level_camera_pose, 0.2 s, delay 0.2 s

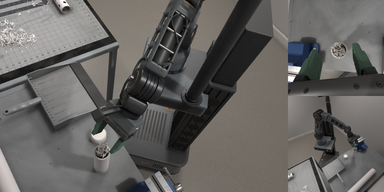R 4 676 270, -44 78 -45, -72 0 70, 61. Camera 906, 13 84 52, 99 -15 0
R501669317456578455428500570061

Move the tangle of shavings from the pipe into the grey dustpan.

R498681315456578455428500570057
